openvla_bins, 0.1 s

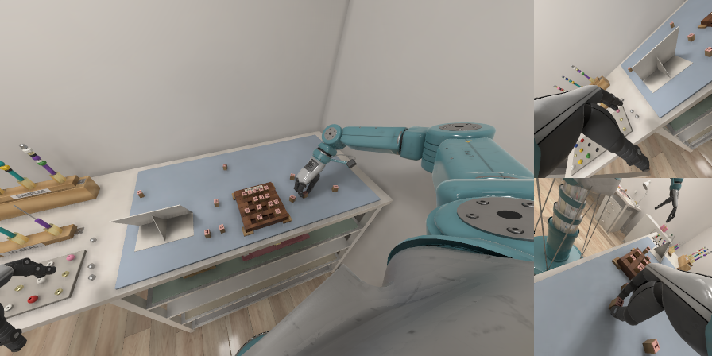R 139 55 678, 0 71 70, -86 36 -36, 5, tips 15 32 124, 16 60 125, 7 44 72. L -421 224 328, 0 71 70, 40 65 -65, 96, tips 15 12 123, 21 -106 124, 4 -106 125. Base. Head -35 45. Camera 551, 0 -71 -71

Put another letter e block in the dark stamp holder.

128 124 124 128 128 128 0 128 128 128 128 128 128 128 128 127 128 128 128 128 128 128 255 128 128 128 128 128 128 128 128 128 128 128 128 128 128
